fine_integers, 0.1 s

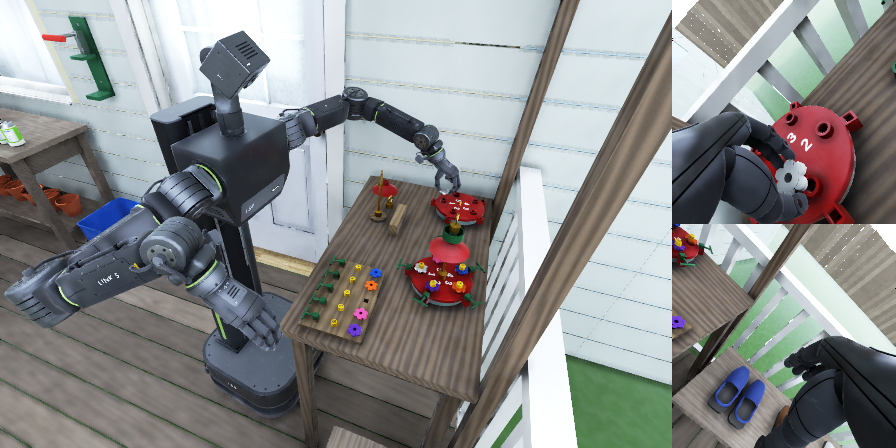R 402 -379 249, 0 0 -100, 99 17 0, 81, tips 13 -10 103, 18 89 104, 3 90 105, -11 90 102, -24 88 86. L 542 481 91, 3 1 -100, -100 1 -3, 31, tips 12 -17 104, 20 -60 105, 5 -61 105, -9 -36 47, -18 -35 43. Base. Camera 711 -630 774, -38 68 -62, 88 48 0
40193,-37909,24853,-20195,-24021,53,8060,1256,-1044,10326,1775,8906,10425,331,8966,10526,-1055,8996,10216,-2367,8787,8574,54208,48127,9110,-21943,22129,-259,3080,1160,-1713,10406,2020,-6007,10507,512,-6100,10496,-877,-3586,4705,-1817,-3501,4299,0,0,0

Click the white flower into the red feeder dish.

40185,-37917,24850,-20190,-24013,40,8060,1252,-1034,10329,1776,8898,10428,330,8961,10529,-1056,8989,10218,-2367,8783,8577,54251,48075,8734,-21989,22175,-281,1609,1259,-2803,10210,1949,-5511,10405,510,-5582,10365,-895,-3607,4672,-1783,-3499,4300,-12,11,1
